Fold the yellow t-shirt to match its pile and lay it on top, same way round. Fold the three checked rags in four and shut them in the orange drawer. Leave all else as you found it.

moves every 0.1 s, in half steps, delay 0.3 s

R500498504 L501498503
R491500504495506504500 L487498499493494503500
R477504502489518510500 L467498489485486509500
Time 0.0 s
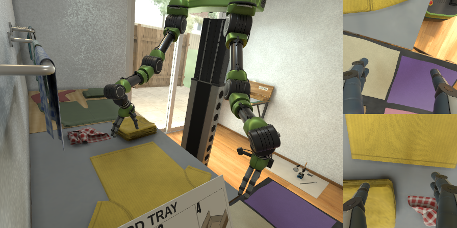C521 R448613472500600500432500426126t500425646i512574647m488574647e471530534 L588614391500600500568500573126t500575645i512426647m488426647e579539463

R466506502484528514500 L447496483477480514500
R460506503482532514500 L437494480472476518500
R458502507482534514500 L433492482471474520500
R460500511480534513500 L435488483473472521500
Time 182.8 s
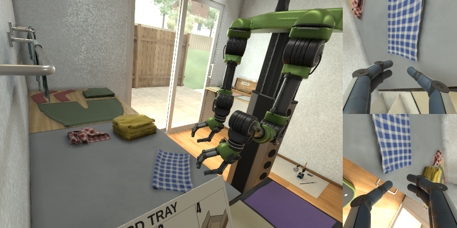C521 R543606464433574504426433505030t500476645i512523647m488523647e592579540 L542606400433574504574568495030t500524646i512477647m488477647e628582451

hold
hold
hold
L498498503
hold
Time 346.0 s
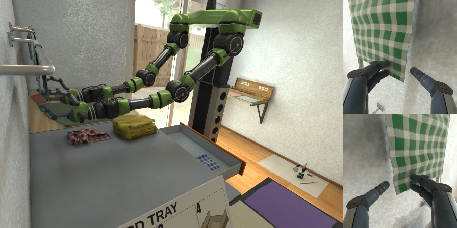C521 R356559458432447449543415532041t500471646i512528647m488528647e460554553 L390559412432447449458585468039t500529645i512472646m488472646e511553484

Rt500505500i500495500m500495500 Lt500495500i500505500m500505500
Rt500505500i500495500m500495500 Lt500495500i500505500m500505500
Rt500505500i500495500m500495500 Lt500495500i500505500m500505500
Rt500505500i500495500m500495500 Lt500495500i500505500m500505500
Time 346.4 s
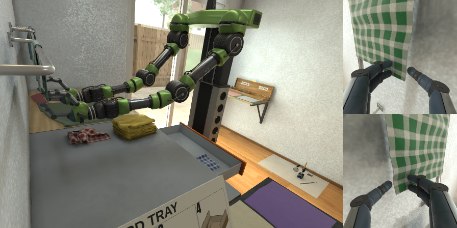C521 R356559458432447449543415532029t500476646i512523647m488523647e460554553 L390559412432447449458585468028t500523645i512477646m488477646e511553484

Rt500505500i500495500m500495500 Lt500495500i500505500m500505500
Rt500505500i500495500m500495500 Lt500495500i500505500m500505500
Rt500505500i500495500m500495500 Lt500495500i500505500m500505500
Rt500505500i500495500m500495500 Lt500495500i500505500m500505500
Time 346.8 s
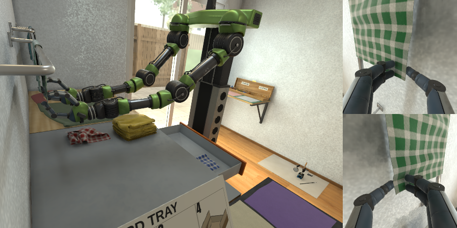C521 R356559458432447449543415532018t500482646i512517647m488517647e460554553 L390559412432447449458585468017t500517645i512483646m488483646e511553484

Rt500505500i500495500m500495500 Lt500495500i500505500m500505500
Rt500505500i500495500m500495500 Lt500495500i500505500m500505500
Rt500506500i500495500m500495500 Lt500495500i500505500m500505500
Rt500506500i500495500m500495500 Lt500495500i500505500m500505500
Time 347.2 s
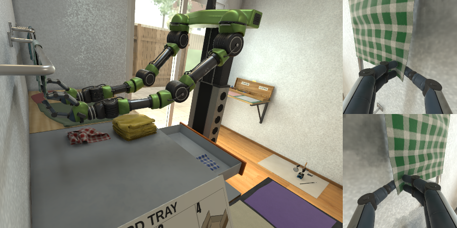C521 R356559458432447449543415532007t500488646i512512647m488512647e460554553 L390559412432447449458585468006t500511645i512488647m488488647e511553484

Rt500506500i500494500m500494500 Lt500495500i500506500m500505500
Rt500507499i500493499m500493499 Lt500494499i500507499m500506499
Rt500502499i500492499m500492499 Lt500498499i500508499m500507499
Rt500516492i500488494m500487494 Lt500491496i500508497m500507497
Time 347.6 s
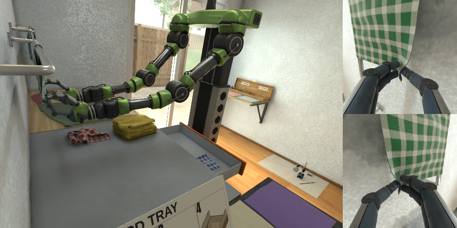C521 R356559458432447449543415532000t500492647i512508648m488508648e460554553 L390559412432447449458585468000t500508646i512492648m488492647e511553484

Rt500528483i500479488m500478488 Lt500478488i500517491m500517491
Rt500537475i500472483m500472483 Lt500467479i500525485m500524486
Lt500465476i500528483m500527484
Lt500466477
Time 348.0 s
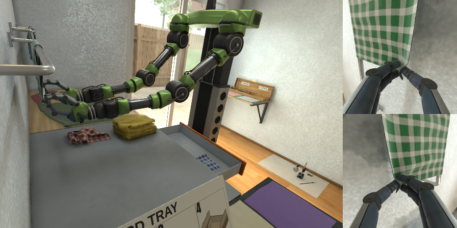C521 R356559458432447449543415532000t500492647i512506648m488506648e460554553 L390559412432447449458585468000t500508647i512494648m488494648e511553484

Rt500533477i500475485 Li500527484m500526485
hold
hold
hold
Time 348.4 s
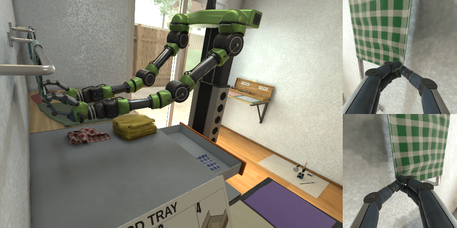C521 R356559458432447449543415532000t500495646i512503646m488505648e460554553 L390559412432447450458585468000t500507646i512494647m488495647e511553484

hold
hold
hold
hold
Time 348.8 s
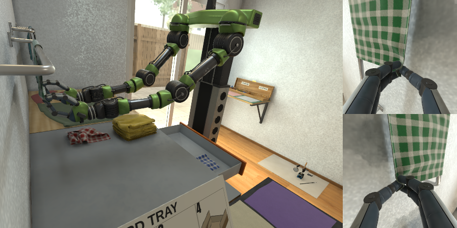C521 R356559458432447449543415532000t500495646i512503646m488505648e460554553 L390559412432447450458585468000t500507646i512494647m488495647e511553484

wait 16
R513486513500502500500 L515486510
R523478519 L525480516
R532472525501502498500 L534472524
R539468529 L539468529
R541466533501500498500 L542466531501500498500
R541466533501500498500 L541466533
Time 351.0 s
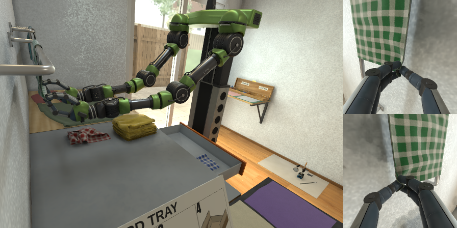C521 R357558460432447450543415531000t500495646i512503646m488505648e463558556 L391558414432447449458585468000t500507646i512494647m488495647e515557486

R540464530 L542464531501502498500
R539460529501500498500 L539460529
R537458528 L538458526
R537456528 L538456526501500498500
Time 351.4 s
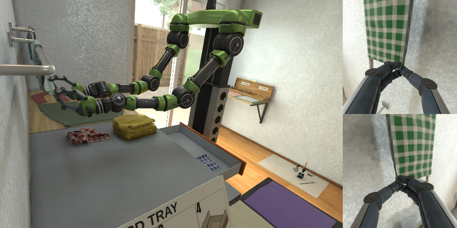C521 R364552464431449449542414530000t500496646i512503646m488505648e470565562 L397553419431448449459586469000t500507646i512494647m488495647e523565490

R535456527 L538456526
R535456527501500498500 L537456528
R534456528 L535456527
R534454528 L535454527502500501500
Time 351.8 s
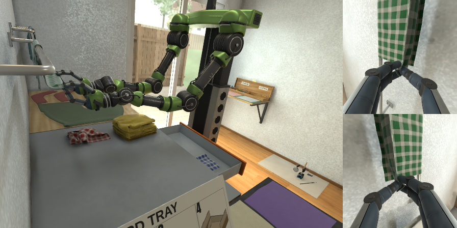C521 R370546469430450449541414530000t500496646i512503646m488505648e475569567 L404546423430449449459586470000t500506646i512494647m488495647e529569493

R534456528 L536454525
R535454527500500500500 L536454525501500498500
R535456527501500498500 L536456525
R535456527 L536456525501498498500
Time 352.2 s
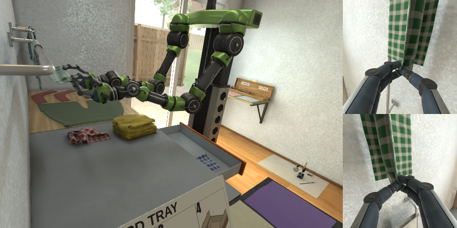C521 R376539473430451448540413529000t500496646i512503646m488505648e478572570 L409539427430450449460587471000t500506646i512494647m488495647e533572496

R537458528 L538458526
R539464529501500498500 L540464527
R542468531 L540468530501500498500
R541470533 L542472531
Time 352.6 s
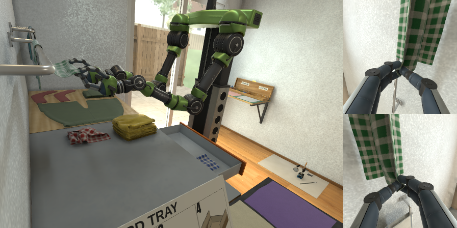C521 R381532477430452448539413528000t500496646i512503646m488505648e481574573 L415532431430451448461587471000t500506646i512494647m488495647e536574498

R543472534 L544472532
R541472533500502500500 L544472532
R542474531 L542472531500500500500
R542472531501500498500 L542472531
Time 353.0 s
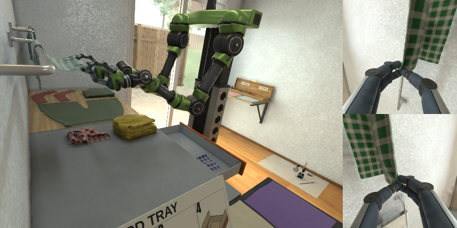C521 R388526482429452448538412528000t500496646i512503646m488505648e485576576 L422527436429452448462588472000t500506646i512494647m488495647e540576501

R542474531501500498500 L543472529501500498500
R543472534 L544472532
R543472534 L544472532
R543472534500500500500 L544474532
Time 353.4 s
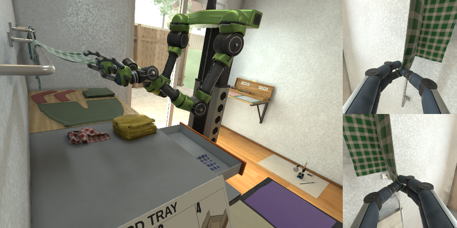C521 R395522487429453448538412527000t500496646i512503646m488505648e488578579 L428522441429453448462588472000t500506646i512494647m488495647e544578503

R541472533501500498500 L543472529
R542472531 L543472529501500498500
R535476527 L536476525
R524484518 L524484518
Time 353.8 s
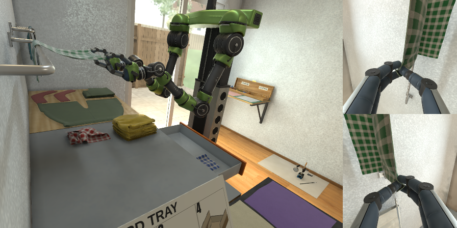C521 R402518492428454448537411527000t500496646i512503646m488505648e491579582 L435518447428454448463589473000t500506646i512494647m488495647e548579505

hold
hold
hold
R501498503
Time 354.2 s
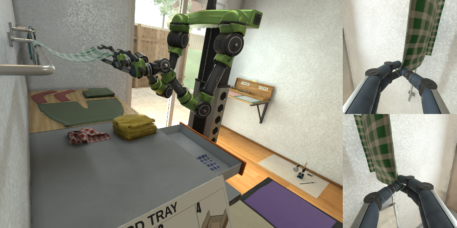C521 R407515496428455447537411527000t500496646i512503646m488505648e493580583 L441514450428455448463589473000t500506646i512494647m488495647e550580506

hold
hold
hold
hold
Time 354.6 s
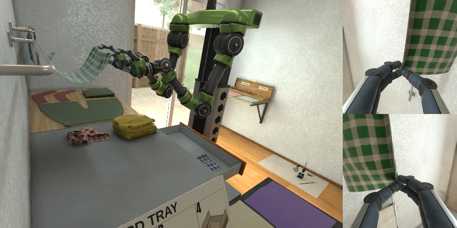C521 R407515496428455447537411527000t500496646i512503646m488505648e493580583 L441515450428455448463589473000t500506646i512494647m488495647e550580506

hold
hold
hold
hold
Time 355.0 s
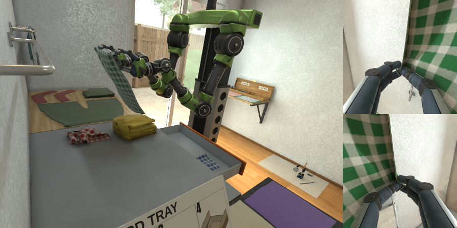C521 R407514496428455447537411527000t500496646i512503646m488505648e493580583 L441515451428455448463589473000t500506646i512494647m488495647e550580506

hold
hold
hold
hold
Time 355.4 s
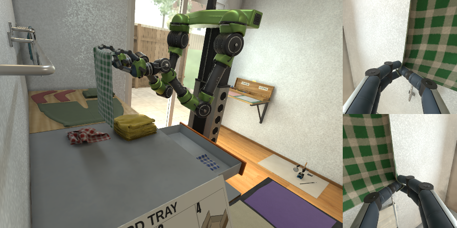C521 R407514496428455447537411527000t500496646i512503646m488505648e493580583 L441515451428455448463589473000t500506646i512494647m488495647e550580506

hold
hold
hold
B496503500
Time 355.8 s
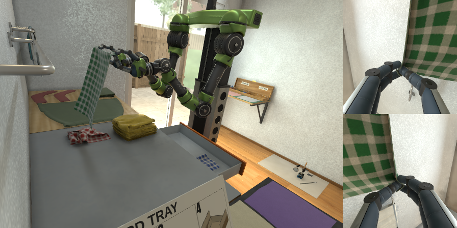C521 R407514496428455447537411527000t500496646i512503646m488505648e493580583 L441515451428455448463589473000t500506646i512494647m488495647e550580506

B488509500
B478515499
B469521499
B462526499
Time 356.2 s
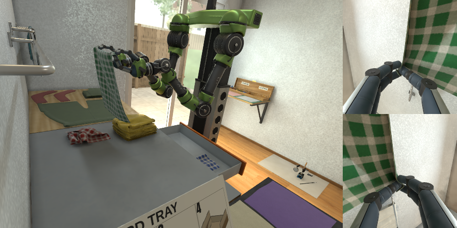C521 R407515496428455447536411527000t500496646i512503646m488505648e495580583 L441515451428455448464589473000t500506646i512494647m488495647e553580506

B456531499
B450534499
B446537499
B444538499
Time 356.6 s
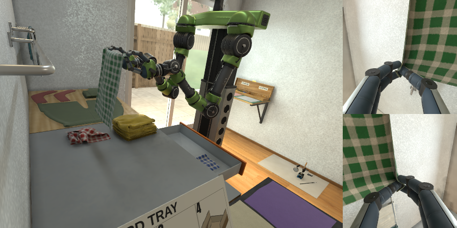C521 R425514498428454448537411527000t500496646i512503646m488505648e514580584 L458514452428454448463589473000t500506646i512494647m488495647e571580507

B444539499
B444539499
B446538499
B449535499
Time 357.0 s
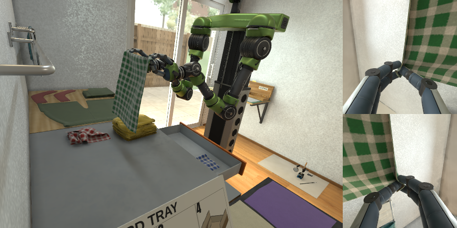C521 R452514499428455448537411527000t500496646i512503646m488505648e542580586 L486515453428454448463589473000t500506646i512494647m488495647e599580508

B454531499
B461527499
B468522499
B476517500
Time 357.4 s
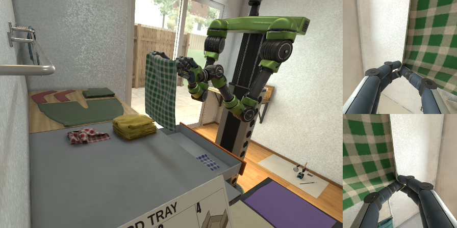C521 R480514500428455448537411526000t500496646i512503646m488505648e568580586 L513514454428454448463589474000t500506646i512494647m488495647e625580509

B485510500
B494504500
hold
hold
